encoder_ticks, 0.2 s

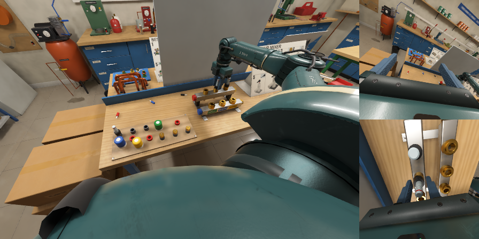R joints 74 71 -76 65 -95 88 94, 460 -570 118, -1 0 -100, -98 18 1, 36. L joints 69 45 -7 137 67 -96 -127, 406 194 509, 88 -42 -23, -36 -90 25, 110. Torso joints 483. Base. Head -35 50. Camera 93 -45 519, 53 -37 -76, -58 -82 0
2890,2856,1189,2789,973,3044,3118,36,2835,2561,1963,3608,2809,956,598,110,483,0,0,2048,1648,2611

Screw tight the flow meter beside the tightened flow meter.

2886,2855,1193,2789,969,3043,2808,36,2835,2561,1963,3608,2809,957,598,110,483,0,0,2048,1650,2610
